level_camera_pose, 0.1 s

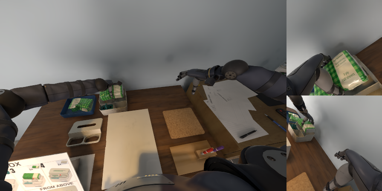R 244 377 406, -10 98 14, -57 -18 80, 96, tips 15 -12 123, 21 106 124, 4 106 125, -13 107 122, -28 104 102. L -241 528 513, -2 99 14, 16 14 -98, 77, tips 16 6 124, 21 -86 125, 4 -85 125, -13 -88 121, -28 -90 109. Base. Head -11 49. Camera 680, 0 75 66, 100 0 0
R561594352490598514443482580096t500500500i500500500m500500500r500500500l500500500 L440632378498599514516514402077t500500500i500500500m500500500r500500500l500500500 B500500500 E500500

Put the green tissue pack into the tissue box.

R561594351 L439636378497598520514520403062t499495501i500502500m500502500r500502500l500501500
